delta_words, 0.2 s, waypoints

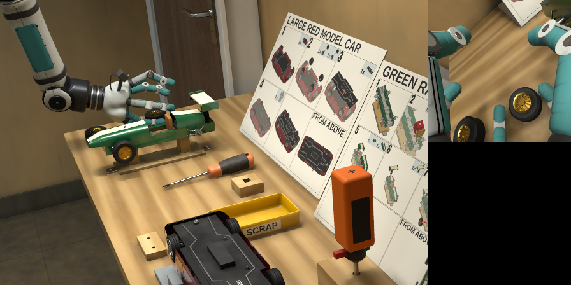R -180 555 1607, 94 30 15, -30 95 -5, 107, tips 0 -61 146, 57 -19 146, 36 49 146, -36 50 146, -57 -19 147. Base. Camera 628, -4 38 92, 99 11 0

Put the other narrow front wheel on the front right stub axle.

R down 13 close 4t500502500i498500500m498498500r502498500l502501500 B500500500
